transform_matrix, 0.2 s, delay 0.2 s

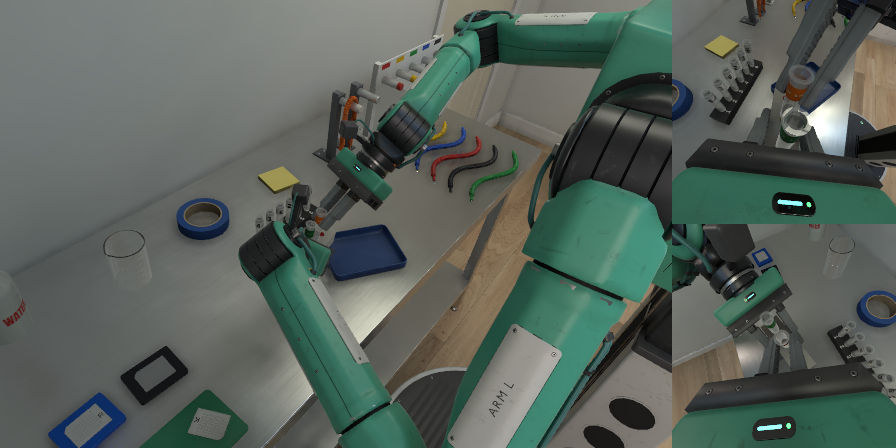R 447 217 186, 22 69 -69, 96 -28 2, 14. L 452 231 123, 22 -75 -63, -97 -23 -8, 40. Camera 80 730 742, 41 -62 -67, -78 -62 10
right matrix: 0.187 0.959 0.215 0.447 0.669 -0.285 0.686 0.217 0.719 0.016 -0.695 0.186; gripper: 0.014
left matrix: 0.086 -0.971 0.224 0.452 -0.625 -0.228 -0.747 0.231 0.776 -0.075 -0.626 0.123; gripper: 0.040

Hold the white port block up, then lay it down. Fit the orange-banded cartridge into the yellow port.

right matrix: 0.190 0.959 0.212 0.446 0.670 -0.284 0.686 0.218 0.718 0.011 -0.696 0.172; gripper: 0.000
left matrix: 0.088 -0.971 0.223 0.452 -0.626 -0.228 -0.746 0.231 0.775 -0.074 -0.628 0.124; gripper: 0.000
